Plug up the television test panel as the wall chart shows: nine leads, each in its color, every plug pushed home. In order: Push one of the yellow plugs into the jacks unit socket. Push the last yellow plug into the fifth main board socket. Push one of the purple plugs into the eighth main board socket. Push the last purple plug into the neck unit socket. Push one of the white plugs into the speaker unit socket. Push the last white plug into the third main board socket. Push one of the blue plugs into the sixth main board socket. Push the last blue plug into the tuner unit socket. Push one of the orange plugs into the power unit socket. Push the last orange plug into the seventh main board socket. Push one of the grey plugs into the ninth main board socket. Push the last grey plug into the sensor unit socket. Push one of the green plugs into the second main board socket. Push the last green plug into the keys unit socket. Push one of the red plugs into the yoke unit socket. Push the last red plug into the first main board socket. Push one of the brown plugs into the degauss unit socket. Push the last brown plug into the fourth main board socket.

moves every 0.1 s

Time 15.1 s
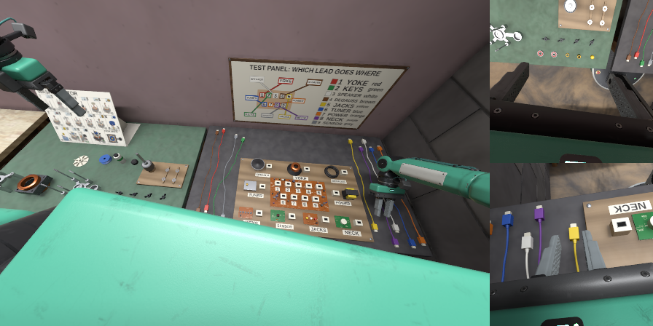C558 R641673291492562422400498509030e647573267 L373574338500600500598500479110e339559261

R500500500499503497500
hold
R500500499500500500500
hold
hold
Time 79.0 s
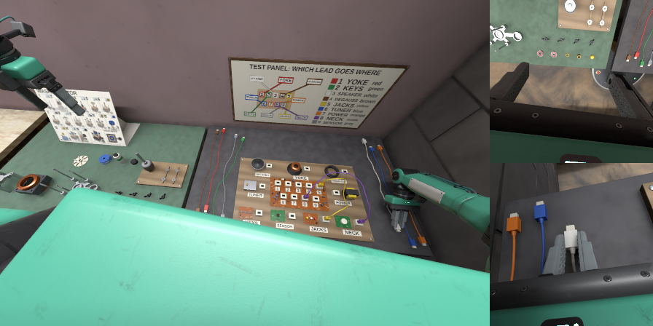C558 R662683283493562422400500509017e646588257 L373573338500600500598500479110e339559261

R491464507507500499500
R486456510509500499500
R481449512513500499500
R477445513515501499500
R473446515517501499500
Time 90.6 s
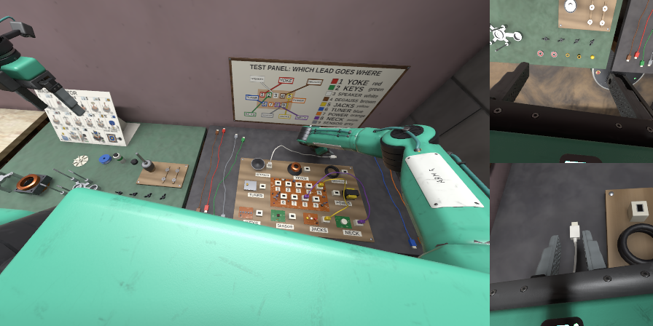C558 R611673376579562506508499400030e602579308 L373573338500600500598500479110e340559260

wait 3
R500500498
hold
hold
R501499499
hold
R502501499500501500500
R506504499500502500500
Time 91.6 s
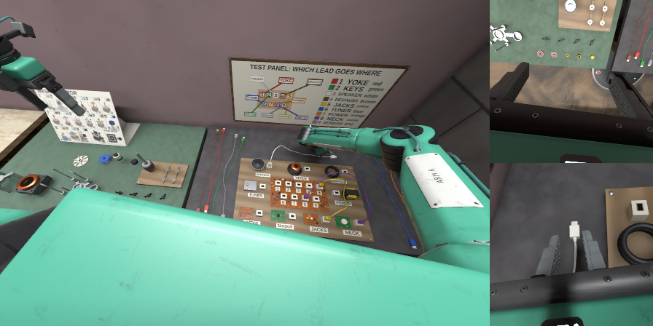C558 R612674376579562506508499400030e601580308 L373573338500600500598500479110e340559260

R510509498500503500500
R516515498500505500500
R518519498500505500500
R517518498501504500500
R513515498501503500500
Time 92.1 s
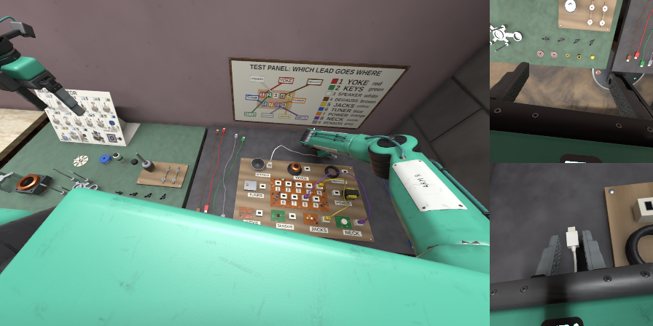C558 R619682375579561500500499400030e598588307 L373573338500600500598500479110e340559260

R508512498
R504508499
R502506498
R501504499
R501502499
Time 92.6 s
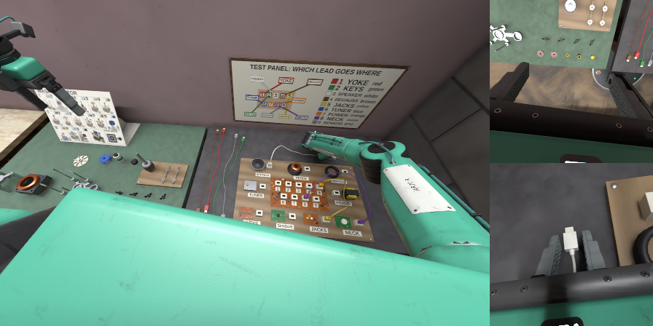C558 R621686375579561499499500400030e595592306 L373573338500600500598500479110e340559260

R502501499
hold
hold
R502502499500500500470
hold
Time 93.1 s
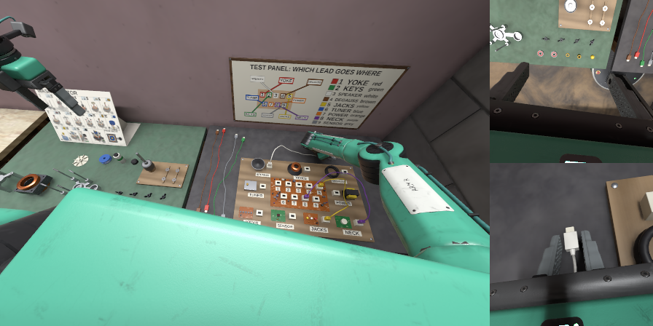C558 R621686376579561499499500400018e594593306 L373573338500600500598500479110e340559261

hold
hold
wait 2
R501498498
R500494497
R497486497499499502500
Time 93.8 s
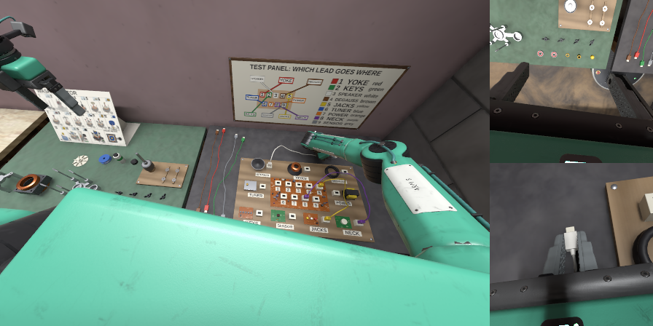C558 R621685375579562499499499400017e595592306 L373573338500600500598500479110e340559260

R495479497498498503500e515478502
R492472495495495506500e522469502
R489468493492492509500
R487465492489489513500
R486464490486487515500
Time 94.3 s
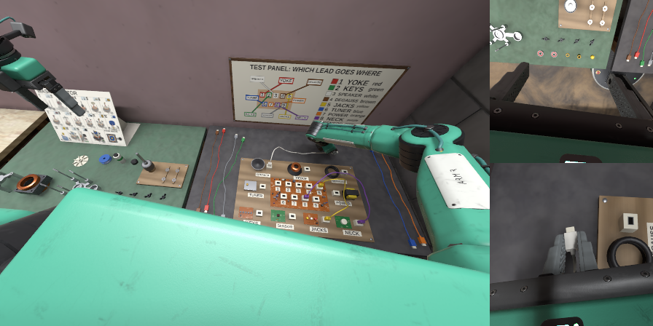C558 R615670373569573500514487402017e609576305 L373573338500600500598500479110e340559260

R485463488485486516500
R484463488485486517500
R483464487486486517500e523472488
R482465486486486517500e518474490
R479469484485485516500
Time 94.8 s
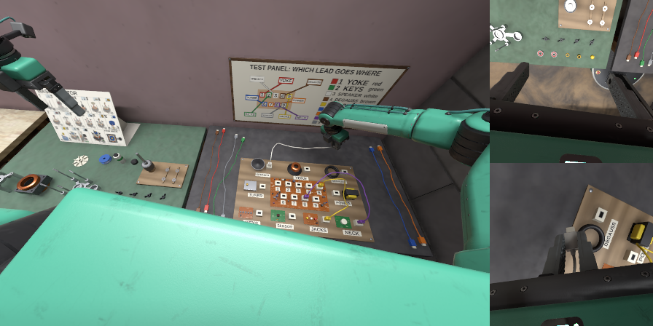C558 R606652366545589494544472415017e623560299 L373573338500600500598500479110e340559260

R476474481485485517500
R473480478485485517500
R470484475485486517500
R467487473485486516500
R467488471486486516500
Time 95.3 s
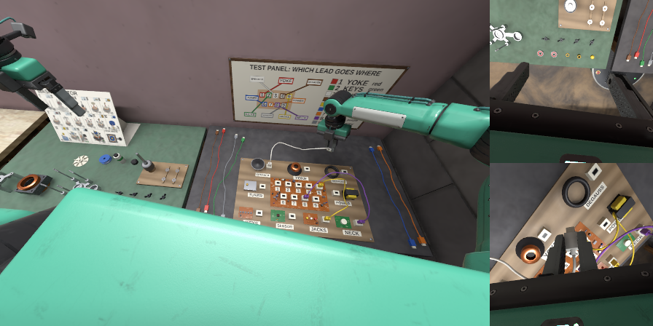C558 R590643354522595478573469439017e628556295 L373573338500600500598500479110e340559260

R466489471485485517500e500502500
R467490472485485517500e497503503
R468494473485485517500
R470500474486486517500
R472507474485486516500
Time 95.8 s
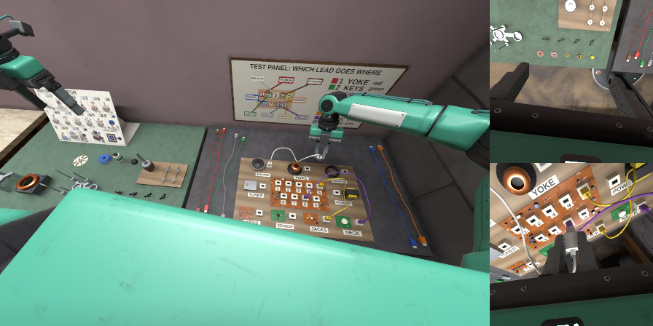C558 R574639341503590457593482468017e629558295 L373573338500600500598500479110e340559261

R475512477486486516500
R479517479487487515500
R482520482489489513500
R488523487492492509500e487519506
R493524491495495505500e487516506
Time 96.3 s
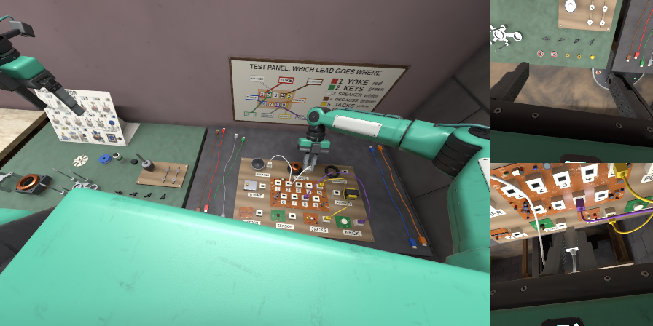C558 R564650332494579440599499489017e623570297 L373573338500600500598500479110e340559261

R497526495498498502500e489515504
R499528497e491517502
R501529499e491516502
R501528499e490515503
R501525499
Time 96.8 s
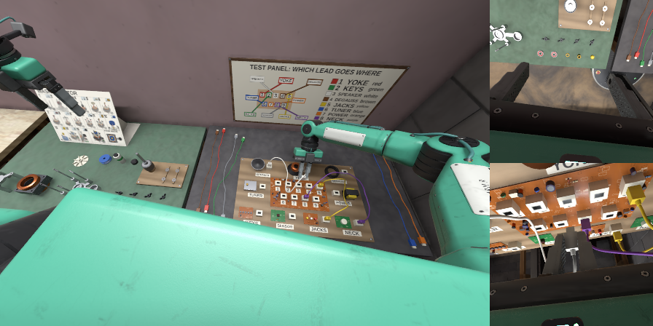C558 R564665331494579439599500490017e618578299 L373573338500600500598500479110e340559260

R501521499
R501515499
R501510499
hold
hold
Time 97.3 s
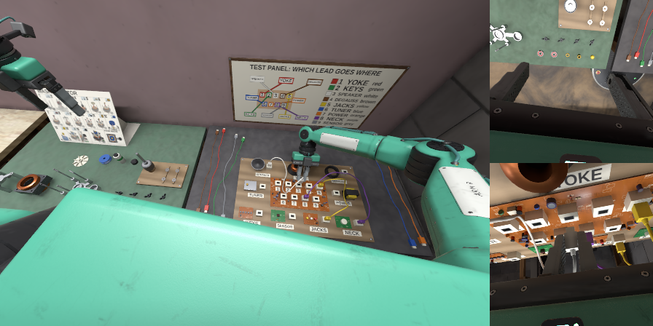C558 R564671331494579439599499490017e616582299 L373573338500600500598500479110e340559260

hold
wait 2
R501500499
R501502499
R500504498
R500505497
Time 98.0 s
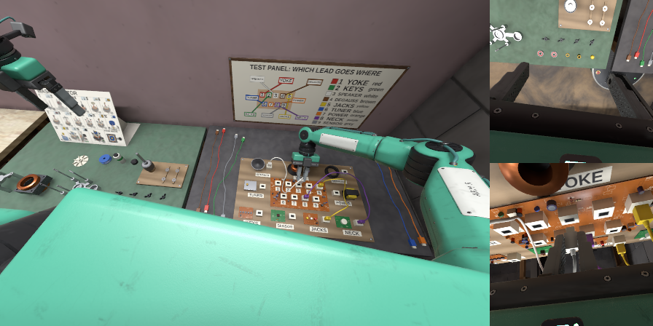C558 R564672331494579439599499490017e616583299 L373573338500600500598500479110e340559260

R500505497
R501505498
R501505498
R501505498
R501505499
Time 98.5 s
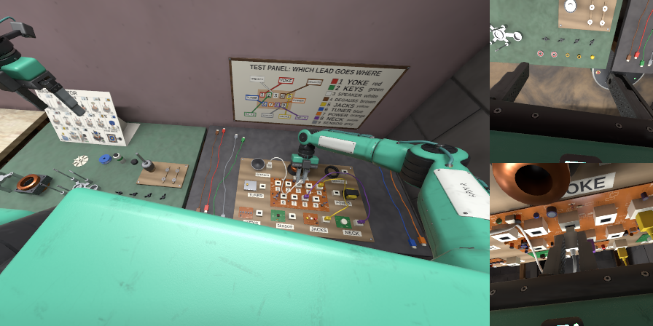C558 R564675331494579439599499490017e615584299 L373573338500600500598500479110e340559260

R501505499
R501505499
R501506499
R501507499
R501508499
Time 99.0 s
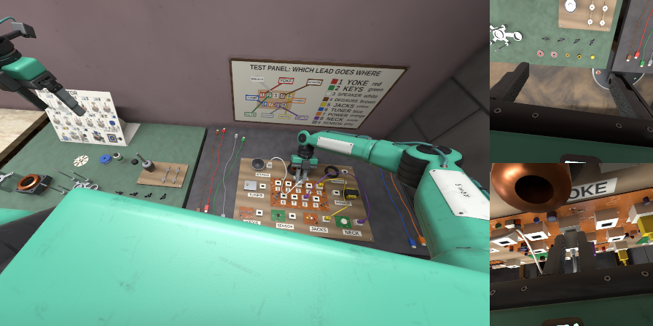C558 R564677331494578438599499490017e614586299 L373573338500600501598500479110e340559261

R501510499
R501510499
R501511499
R501500499501500500500
hold
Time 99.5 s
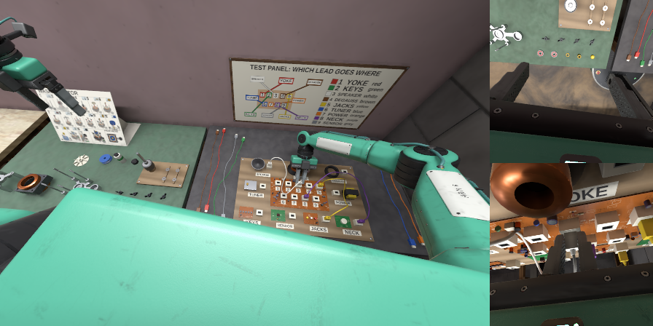C558 R564678331494578438599500490017e613587299 L373573338500600500598500479110e340559261

hold
hold
hold
hold
R500499499501500500500
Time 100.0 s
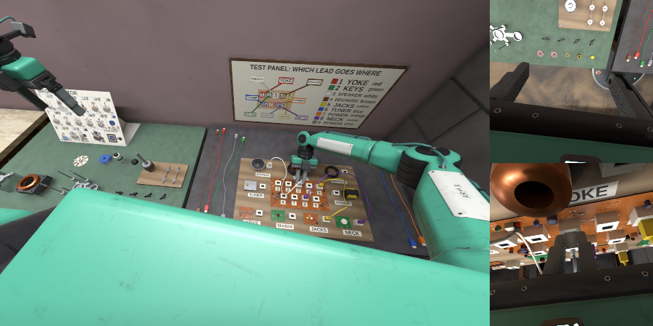C558 R564678331494578438599500490017e614587299 L373573338500600500598500479110e340559261

hold
R500498499501500500500
hold
hold
R501498499500500500513
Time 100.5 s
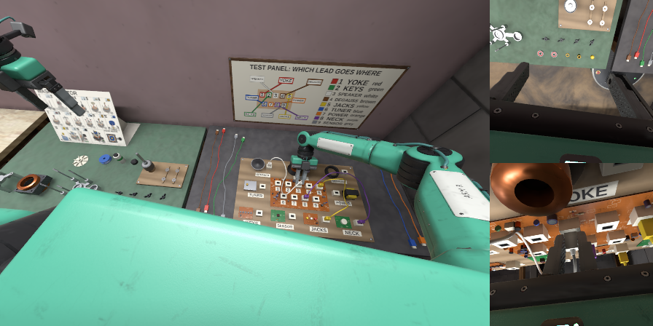C558 R564678330494579439600500490017e614586298 L373573338500600500598500479110e340559260

hold
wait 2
R501500499
hold
hold
R500497500
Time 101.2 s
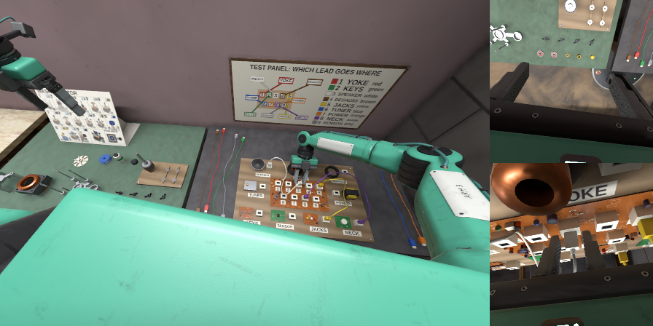C558 R564677331494579439600500490030e614586298 L373573338500600500598500479110e340559260

R501493503
R501486507
R502479511
R502470515
R503464517500501500500e498481509
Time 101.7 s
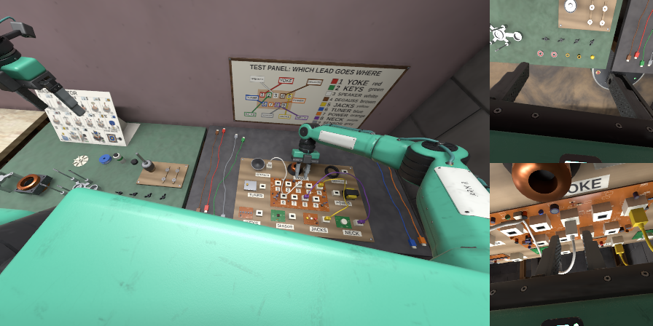C558 R564669336494579439600500490030e614583300 L373573338500600500598500479110e340559260

R506460515500504497500e501477508
R509459510499507493500e503476506
R513460503499511489500
R516462497499515485500
R519465491499518482500
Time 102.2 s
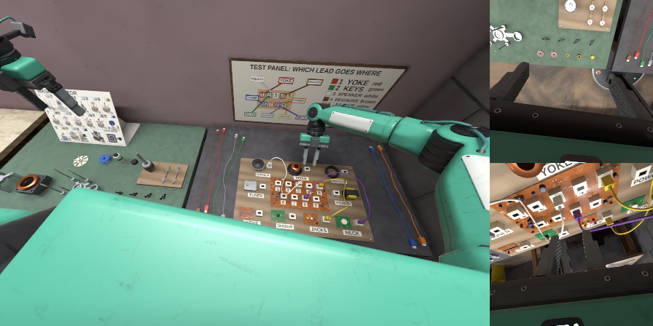C558 R570647340497579439594481471030e621567300 L373573338500600500598500479110e340559260

R521468488498520480500
R525474484498521480500e517478490
R530480481498522479500e519480487
R537488476498522479500e521484484
R543494472497521479500e524489478
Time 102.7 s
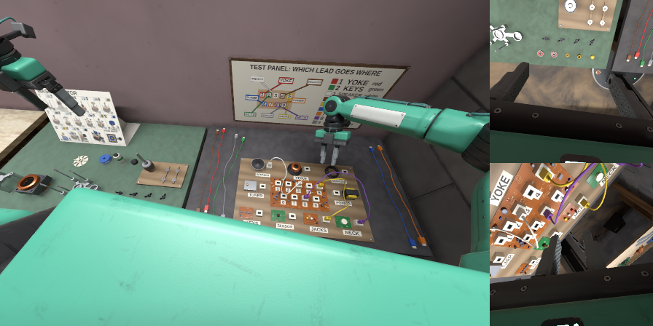C558 R583637332503578437567452444030e630559293 L373573338500600500598500479110e340559260

R548497470498521479500e525490475
R550500469498521479500e524493474
R549500469498521479500e522492474
R549501469498521479500e521493473
R549501469498521479500e520493471
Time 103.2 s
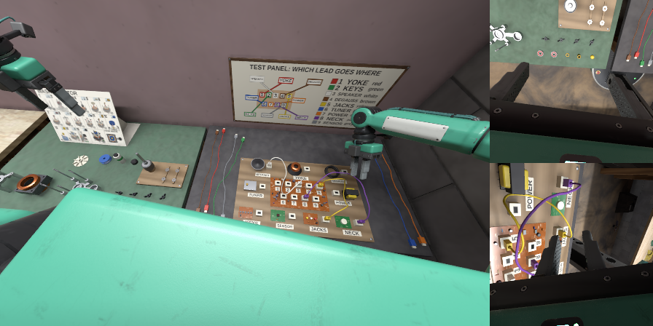C558 R608636317507574433519433428030e643553279 L373573338500600500598500479110e340559261

R549501469498521479500e519496470
R549502469498521479500e516495473
R548506469498521479500
R546507470498521479500
R545510471498521479500
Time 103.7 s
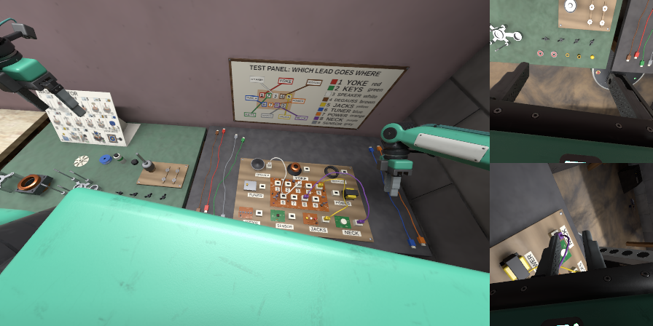C558 R633640301506569428465434434030e651553264 L373574338500600500598500479110e339559261

R544512471498521479500
R544513472498521479500e507503483
R542516473498521479500e504503489
R539519475499520479500
R535525477499521479500
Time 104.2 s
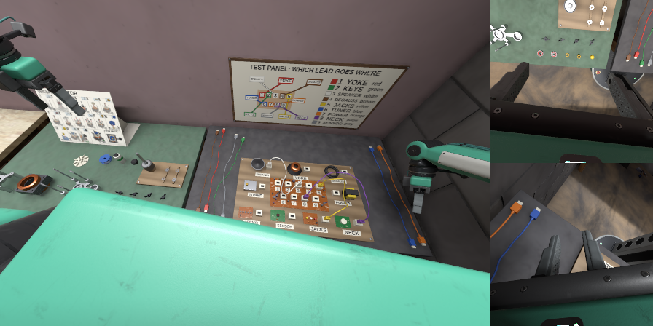C558 R656647288503564424422454458030e655555255 L373573338500600501598500479110e339559261

R531532479498521479500
R526537482498521479500e496525505
R524539484499520479500e495528506
R521537486499518481500
R517532488499515484500
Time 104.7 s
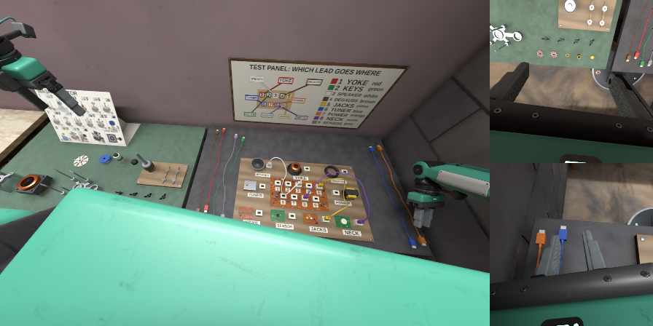C558 R670668278497561421401490496030e652569258 L373573338500600500598500479110e339559261

R512523491500511488500
R508514494500507492500
R504506497500503496500
hold
hold
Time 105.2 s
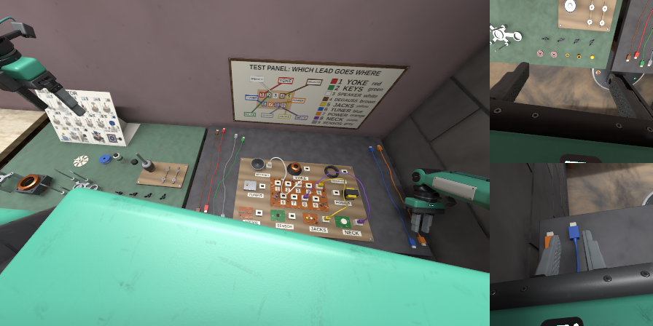C558 R673673276496561421400500505030e651572259 L373573338500600500598500479110e339559261

hold
hold
R499503495501500500500
R499508491502501500500
R498514485503501500500e503507488
R498519482503501500500e502509487
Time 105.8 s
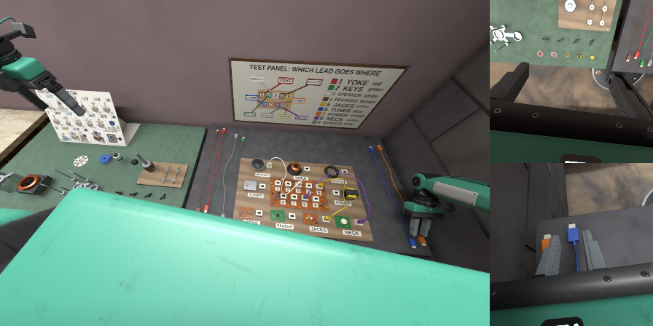C558 R673678272495564423400500506030e652574256 L373573338500600500598500479110e339559261

R498520482503500500500e502510490
R499517486e500508495
R499513492
R499510496501500500500
R499506498
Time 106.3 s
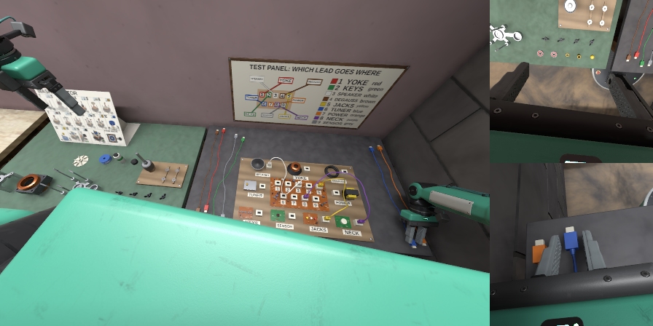C558 R672685267495565425400500506030e652577253 L373573338500600500598500479110e339559261

R500504497
R500503498
R500502498
hold
hold
hold
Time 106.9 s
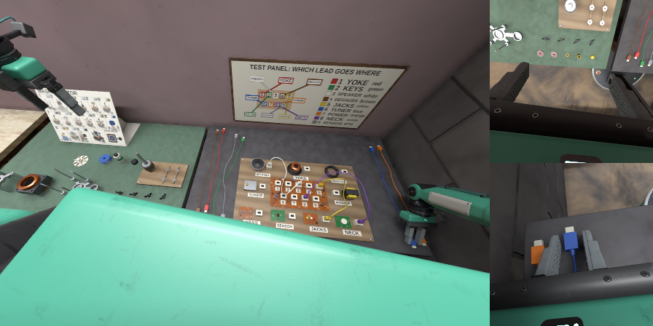C558 R672686267496565425400500506030e652578253 L373573338500600500598500479110e340559261

R500501499500500500470
hold
hold
hold
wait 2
R500498499
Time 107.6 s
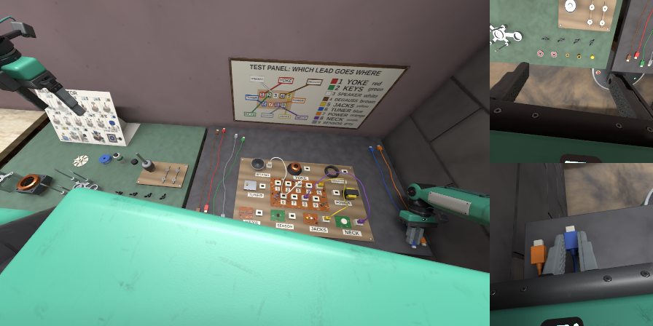C558 R672686267496565424400500506017e652578253 L373573338500600500598500479110e340559261

R500493500
R498484502501500500500
R495475505503500500500
R491464508505501500500
R487455511506501500500e512469477
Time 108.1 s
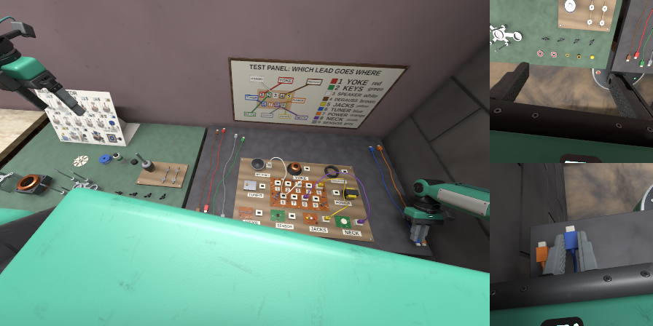C558 R670677269496568427400500506017e655570247 L373573338500600500598500479110e339559261

R482448513508501499500e512467471
R479445515509500499500e510471468
R475448518510500500500e507476471
R470453521510501500500e504481478
R463460525510501500500
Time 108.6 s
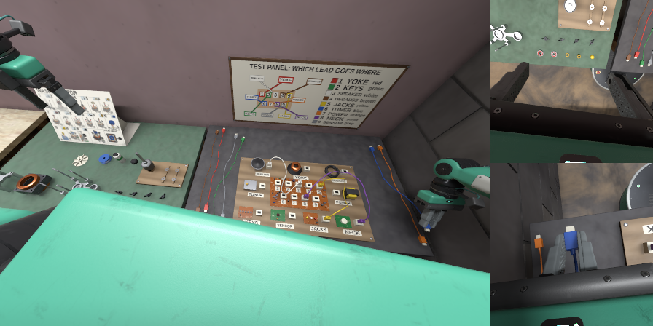C558 R659650279497580440400501506017e660556232 L373572338500600500598500479110e339559261

R458467529510501500500
R453474533510500499500
R450478535511500499500
R449480535511500500500
R449482535511501500500e496495526
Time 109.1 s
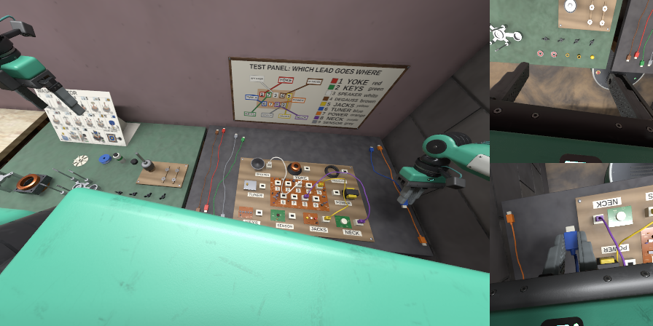C558 R634636296498590457400501507017e660553235 L373573338500600500598500479110e340559261

R449486536510501500500e494495532
R448490537510500500500e492496536
R447495537510500500500e490498539
R446498537510500500500e488498541
R446499537510500500500
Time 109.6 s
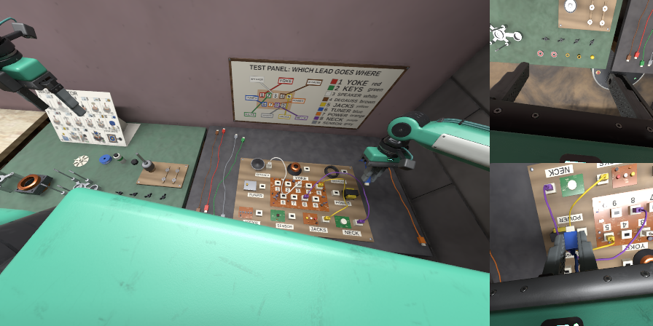C558 R607633315499596473400501507017e655552254 L373574338500600500598500479110e340559261

R446499537511500499500
R447500536511501499500
R447500537510501500500e475501546
R447500537510500500500
R447499538510500500500
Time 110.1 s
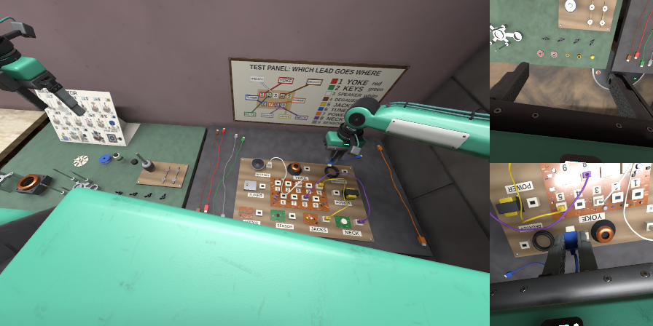C558 R579632335500600491400501508017e644552277 L373573338500600500598500479110e340559261

R447499537510500499500
R447499537511500499500e463501542
R447499537511500499500
R448499537511500500500
R448499537510500500500
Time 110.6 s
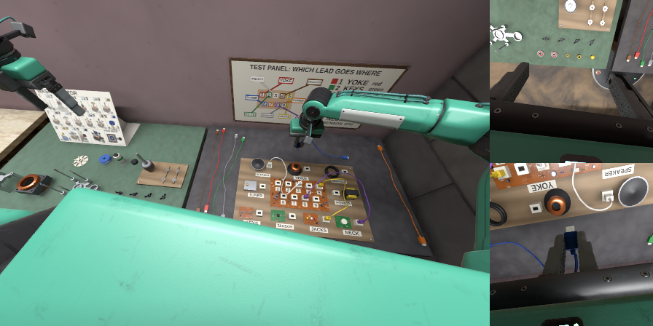C558 R548632356502599510400501508017e620555302 L373573338500600500598500479110e340559261

R448498537510500500500e453503533
R450499535511500499500e452501530
R454499529511501499500e458502523
R466498514511501499500e472504514
R481498497511500499500e490499505
